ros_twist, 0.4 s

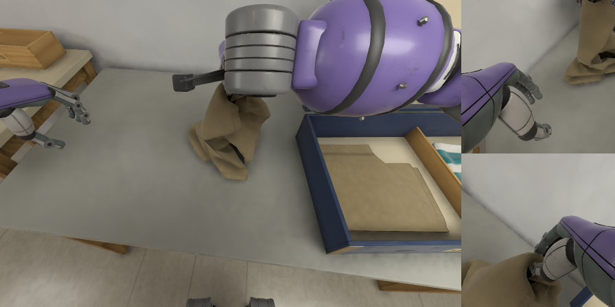R 513 1 257, 32 3 -95, 94 8 32, 3, tips 17 42 123, 21 60 125, 5 60 125, -13 56 122. L 417 311 231, 15 -7 -99, -89 42 -16, 45, tips 15 -17 124, 21 -77 125, 4 -77 125, -12 -77 122. Base. Head 0 55. Camera 169 0 508, 57 0 -82, 0 -100 0

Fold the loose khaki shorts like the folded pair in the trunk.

right_twist: {linear: {x: 0.038, y: 0.036, z: 0.114}, angular: {x: 0.03, y: -0.20, z: 0.07}}
right_gripper: {position: 0.000}
right_thumb: {thumb_x: 0.000, thumb_y: 0.000, thumb_z: 0.000}
right_index: {index_x: 0.000, index_y: 0.000, index_z: 0.000}
right_middle: {middle_x: 0.000, middle_y: 0.000, middle_z: 0.000}
right_ring: {ring_x: 0.000, ring_y: 0.000, ring_z: 0.000}
left_twist: {linear: {x: 0.008, y: 0.034, z: 0.009}, angular: {x: -0.04, y: -0.08, z: 0.04}}
left_gripper: {position: 0.045}
left_thumb: {thumb_x: 0.000, thumb_y: 0.000, thumb_z: 0.000}
left_index: {index_x: 0.000, index_y: 0.000, index_z: 0.000}
left_middle: {middle_x: 0.000, middle_y: 0.000, middle_z: 0.000}
left_ring: {ring_x: 0.000, ring_y: 0.000, ring_z: 0.000}
cmd_vel: {linear: {x: 0.000, y: 0.000}, angular: {z: 0.000}}
head: {pan: 0.00, tilt: 0.00}
